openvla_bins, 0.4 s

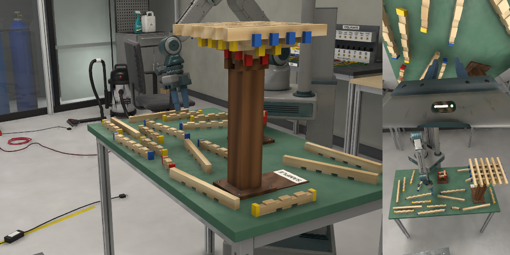R -35 -79 1747, 19 97 12, 62 -21 76, 40. Base. Camera 1293, -1 -97 -26

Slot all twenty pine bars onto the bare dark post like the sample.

117 157 55 114 169 125 93 128 128 128
